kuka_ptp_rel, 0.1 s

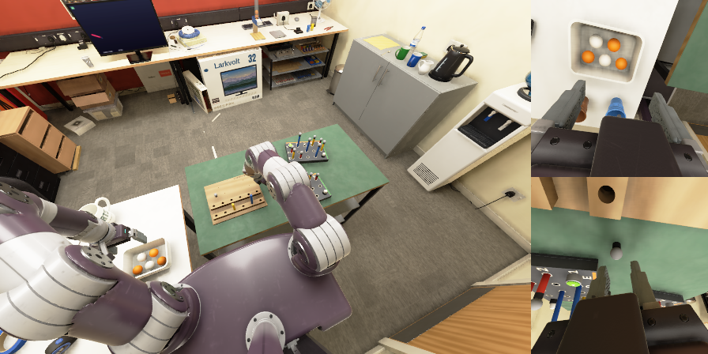R joints -4 77 22 57 -54 37 -56, 521 -264 814, 5 -49 -87, 95 29 -11, 32. L joints 33 31 27 103 0 19 -33, 361 384 990, 0 0 -100, 0 -100 0, 94. Torso joints 843. Base. Camera 9 -26 1706, 51 -21 -83, -38 -92 0

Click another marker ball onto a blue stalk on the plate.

R: PTP_REL {A1 1.82, A2 -0.20, A3 -1.56, A4 1.49, A5 6.04, A6 -2.30, A7 -6.31}
